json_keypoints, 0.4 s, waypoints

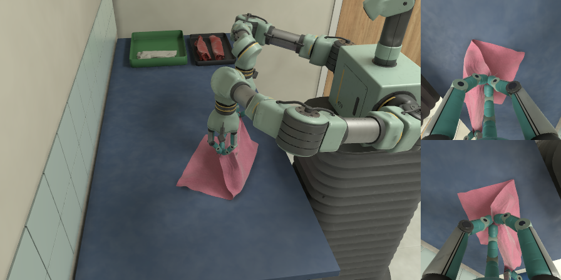R 425 -145 159, 7 -3 -100, -34 94 -5, 3, tips 0 -3 146, 10 9 146, -8 10 143. L 518 55 159, 7 -4 -100, 95 29 6, 1, tips 0 0 146, 8 -9 146, -9 -10 145. Base. Camera 660 934 874, -10 -79 -61, -99 13 0
{"right": {"points": [417.1, -141.8, 278.2, 429.4, -156.3, 159.1, 421.5, -134.4, 157.9], "thumb": [0.0, -3.0, 146.2], "index": [9.8, 9.0, 145.9], "middle": [-8.2, 9.8, 142.6]}, "left": {"points": [509.3, 59.0, 278.4, 528.3, 57.6, 159.4, 507.9, 51.4, 158.1], "thumb": [0.0, 0.4, 146.5], "index": [8.2, -9.0, 146.4], "middle": [-9.1, -9.8, 144.7]}, "base": [0.0, 0.0, 0.000]}

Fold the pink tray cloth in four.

{"right": {"points": [450.9, -157.3, 251.1, 468.1, -175.7, 133.0, 458.8, -150.1, 130.8], "thumb": [0.0, 16.2, 133.5], "index": [-13.2, -7.3, 128.8], "middle": [3.4, -2.1, 133.4]}, "left": {"points": [544.9, 42.8, 251.7, 573.0, 42.2, 133.8, 540.8, 32.2, 131.0], "thumb": [0.0, -18.7, 133.8], "index": [-14.5, 8.3, 128.7], "middle": [9.3, 5.2, 130.8]}, "base": [0.0, 0.6, 0.000]}
